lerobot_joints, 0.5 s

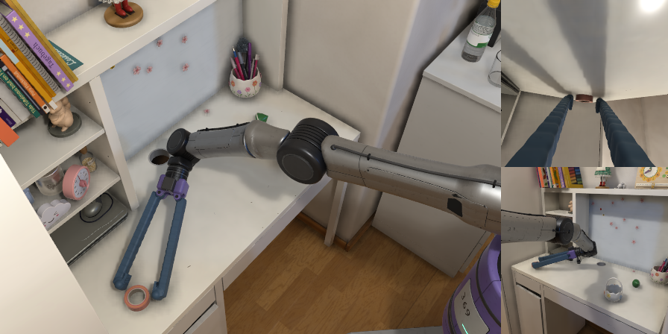R joints 35 97 28 65 91 53, 930 -180 32, 32 88 -34, -94 35 1, 80. Torso joints 225. Camera 678 433 1277, -4 -62 -78, -100 7 0
{"j1.pos": 35.2, "j2.pos": 96.8, "j3.pos": 28.0, "j4.pos": 65.3, "j5.pos": 90.6, "j6.pos": 53.0, "grip.pos": 42, "t1.pos": 224.7}

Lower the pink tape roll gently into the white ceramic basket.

{"j1.pos": 35.2, "j2.pos": 96.7, "j3.pos": 28.3, "j4.pos": 65.4, "j5.pos": 90.3, "j6.pos": 52.8, "grip.pos": 24, "t1.pos": 224.6}
